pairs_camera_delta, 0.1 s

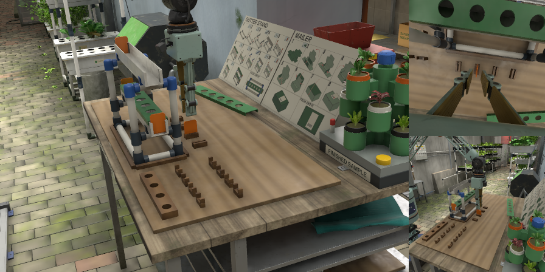R -49 -93 1520, 7 92 39, -35 -35 87, 28. Base. Camera 628, -7 -92 -39

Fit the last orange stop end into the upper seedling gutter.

position x=+1 y=+13 z=+6 rotation rx=+0.0 ry=+0.0 rz=+0.0
